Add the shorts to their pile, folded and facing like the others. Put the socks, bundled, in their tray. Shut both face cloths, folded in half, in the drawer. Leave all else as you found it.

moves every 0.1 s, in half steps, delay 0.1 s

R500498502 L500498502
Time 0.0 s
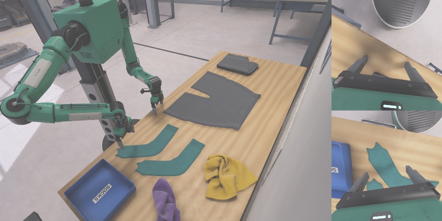C542 R428689406499600500532500595110e345601382 L465709488499600500533500594110e420667568

E509497
E531489
E563477
E595465
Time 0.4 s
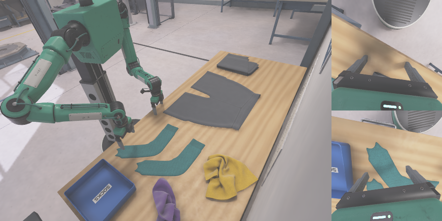C542 R428689406499600501532500595110e345601382 L465709488499600500533500594110e420667568

E621455
E637449
E640448
E629452
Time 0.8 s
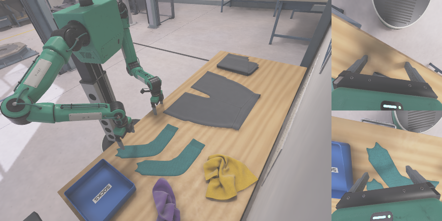C542 R428689406499600501532500595110e345601382 L465709488499600500533500594110e420667568

E606461
E574473
hold
hold
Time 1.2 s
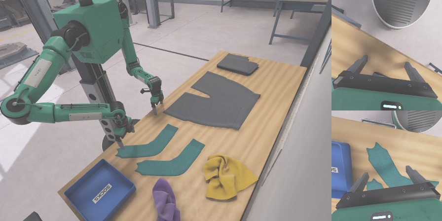C542 R428689406499600501532500595110e345601382 L465709488499600500533500594110e420667568

hold
hold
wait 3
E493505
E471520
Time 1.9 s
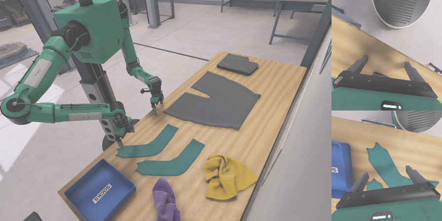C542 R428689406499600501532500595110e345601382 L465709488499600500533500594110e420667568

E444540
E426553
E430550
E454533
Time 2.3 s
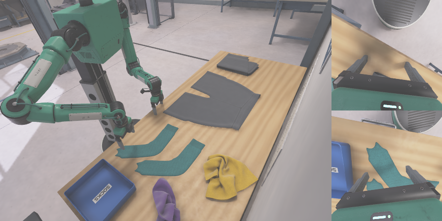C542 R428689406499600501532500595110e345601382 L465709488499600500533500594110e420667568

hold
hold
hold
hold
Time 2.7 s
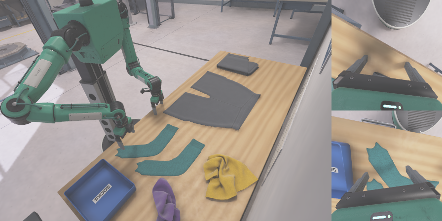C542 R428689406499600501532500595110e345601382 L465709488499600500533500594110e420667568

hold
hold
R528478506500500500490 L496462501500500500490e522498505
R559460509500502500485 L490430500500500500485e532496502
R576460511500506500500 L487430497500506500500e521496494
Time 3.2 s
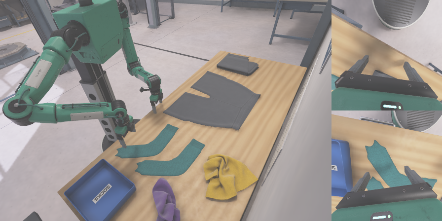C542 R435685407499600501533500594095e349605383 L464702488500600500533500594095e423667569

R583470513499512498495 L481448495500512500495e508498491
R587480515499514498500 L472460491500514500500
R589484518500514500495 L470466491500514500495
R592484518500514500500 L470470491500514500500e515496496
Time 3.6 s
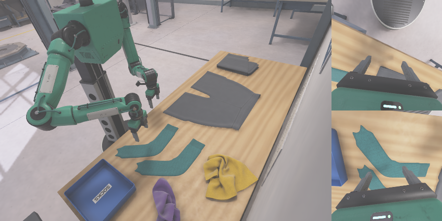C542 R454680409499600501542500591085e364619387 L459692486500600500543500590085e424666567

R593484520499514498495 L471470493500514500495e530494502
R593486520499514498500 L469472494500514500500e524496498
R592486518499514498495 L470470491498514501495e532494498
R591486516499514498500 L468470490498514501500e580482507
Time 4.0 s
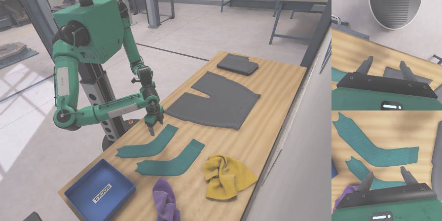C542 R475678413499600500551500586075e384628393 L452686484500600500552500585075e430666567

R592484518500514500495 L470472491500514500495e594476508
R593484520500514500500 L472472494500514500500e577474499
R592486518499514498495 L470470491498514501495e562474491
R591486516499514498500 L467470491498514501500e555472486
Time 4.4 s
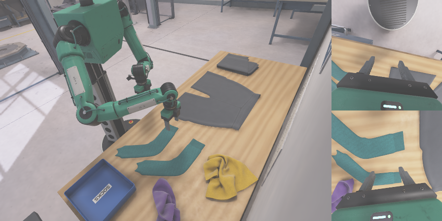C542 R496675416499600500560500580065e405629401 L446680482501600500561500579065e447660568

R590484519499514498495 L467470491500514503495e547472482
R592484518499514498500 L470472491501514502500e542474479
R592486518499514498495 L470472491500514500495e538474477
R592486518499514498500 L468470492500514500500e534474478
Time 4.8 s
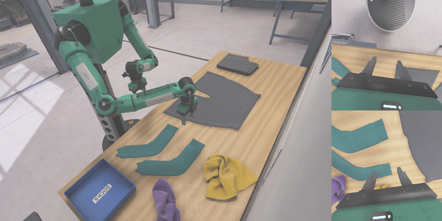C542 R520672420499600500570501572055e425626412 L439673479501600500570500571055e457654563

R586484517499514498500 L469472494498512501500e528474477
R550490511 L482484497e517484486
R514496504 L493494501500502500500
hold
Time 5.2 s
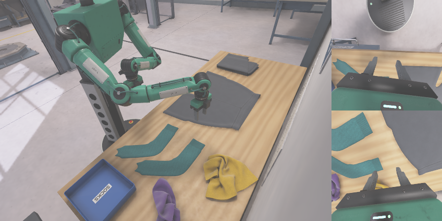C542 R529671422499600500573501568055e436621419 L436671479500600500573500568055e461651560

hold
hold
hold
R499496506 L501498504
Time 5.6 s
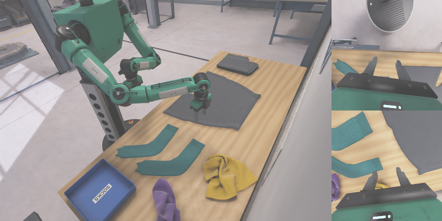C542 R529671422500600500573500568055e436621419 L436671478500600500573500568055e461651560

L501496504
R498496504
hold
hold
B503500502
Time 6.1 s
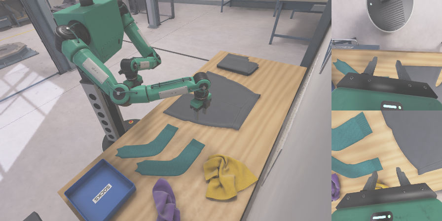C542 R529670422500600500573500568055e436621419 L436670479500600500573500568055e461651560

B512500507
B523500513
B534499520
B541499525
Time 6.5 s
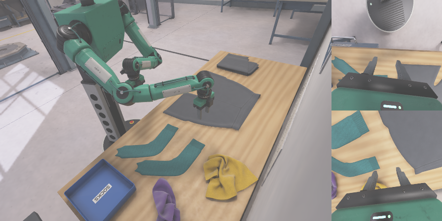C542 R538670424500600500571500570055e450621419 L443670478501600500571500570055e469651561

R501500502 L501500502 B546500527
B546500527
B542500525
B535500521
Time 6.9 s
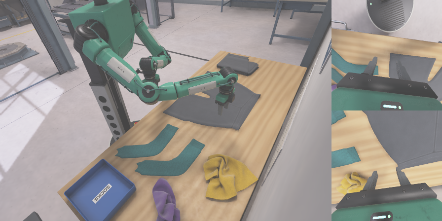C542 R567671432500600500565500576055e477621419 L468671478500600500565500576055e485651562

B526500515
B515500509
hold
hold
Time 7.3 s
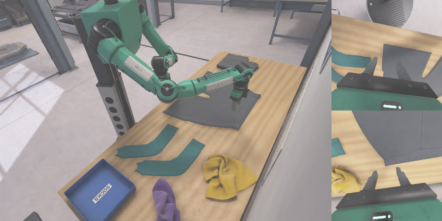C542 R580671437500600500562501578055e488621419 L479671479500600500562500578055e491651563

hold
hold
hold
hold
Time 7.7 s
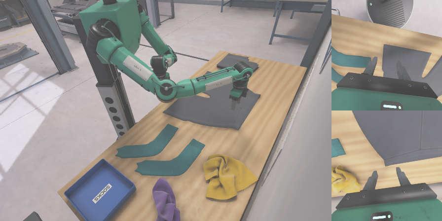C542 R579670437500600500562500578055e488621419 L479670479500600500562500578055e491651563

hold
hold
hold
hold
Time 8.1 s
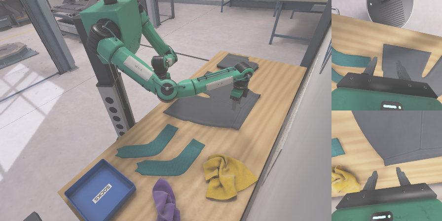C542 R579670436500600500562500578055e488621419 L479670479500600500562500578055e491651563

R499502503 L499502503
R499514503e505514504 L499514503e503516501
R497530502e505532504 L499532503e502534499
R497542502e503542505 L499544503e501542502
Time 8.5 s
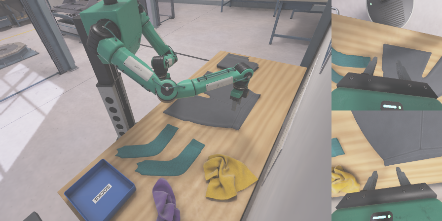C542 R579673437500600500562500578055e488625419 L479673479500600500562500578055e491655563

R499548503e504542507 L498550501e500542504
R499546503e504540507 L498546501e499542503
R498538501e505538504 L499538503e500540500
R497534502e504536502 L498536504e503538501
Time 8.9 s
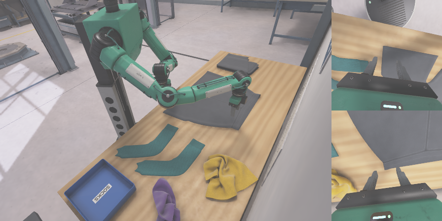C542 R580684437500600500562500578055e488634420 L479684479500600500562500578055e491664564

R497532502e504536502 L497536502e503538501
R499524503e505534501 L498526501e504536495
hold
hold
